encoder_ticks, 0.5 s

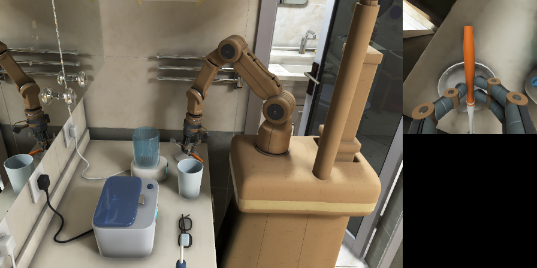R joints 28 41 115 3 26 -86, 327 -124 898, 6 5 -100, 75 66 8, 6, tips 0 -10 122, 10 11 122, -10 10 123. Torso joints 512. Camera 352 974 1608, -5 -86 -50, -100 3 5
2366,2516,3351,2088,2349,1075,6,0,-10,122,10,11,122,-10,10,123,512

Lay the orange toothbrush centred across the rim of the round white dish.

2366,2555,3347,2116,2309,1066,4,0,-11,122,10,12,123,-10,11,123,512
